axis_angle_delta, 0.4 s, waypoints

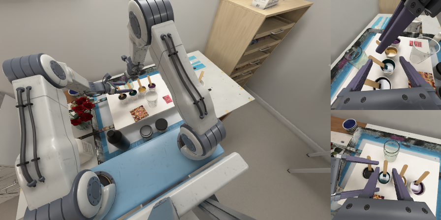R 850 -70 279, 54 20 -81, 23 -97 -9, 37. L 832 -36 242, 28 -77 -57, -94 -35 0, 80. Camera 222 -31 814, 47 -24 -85, -45 -89 0

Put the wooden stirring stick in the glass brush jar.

right position: 0.9 0.4 -2.0; rotation: 0.45 -0.84 0.30 5.2
left position: -0.1 -0.3 -4.7; rotation: 0.95 0.32 -0.01 3.6; gripper: 7.7
